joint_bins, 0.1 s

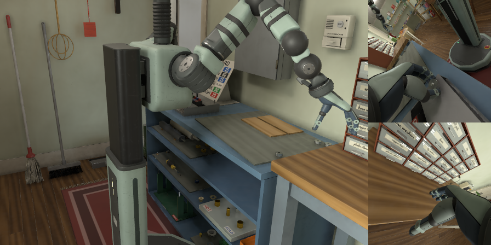R joints 140 5 -78 121 -49 3 -4, 343 -536 248, 0 0 -100, 77 -64 0, 81, tips 13 -10 103, 18 89 104, 3 90 105, -11 90 102. L joints 121 38 -29 83 -51 -52 -111, 383 410 67, 1 -1 -100, 13 99 -1, 19, tips 13 -21 104, 21 -54 105, 4 -53 105, -9 -36 47. Torso joints 755. Base. Camera -446 -1083 566, 45 83 -33, 88 -48 1

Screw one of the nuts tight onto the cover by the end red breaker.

128 128 128 128 128 128 128 255 128 128 128 128 128 128 128 128 128 128 128 128 119 115 124 119 118 115 106 15 128 128 128 128 128 128 128 128 128 128 128 128 128 128 128 128
